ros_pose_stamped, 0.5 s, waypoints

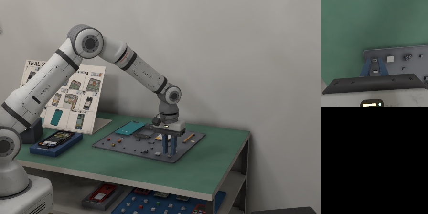R 530 -364 834, 0 0 -100, 5 100 0, 22. Base. Camera -952 -996 1539, 87 39 -31, 41 -91 -1
pose: {position: {x: 0.5299, y: -0.3641, z: 0.8342}, orientation: {x: 0.027, y: 1.000, z: -0.001, w: 0.001}}
gripper: {position: 0.0220}
base: {forward: 0.0000, left: 0.0000, turn_left: 0.000}

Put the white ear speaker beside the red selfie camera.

pose: {position: {x: 0.5296, y: -0.3640, z: 0.8247}, orientation: {x: 0.023, y: 1.000, z: -0.001, w: -0.001}}
base: {forward: -0.0008, left: 0.0000, turn_left: 0.000}
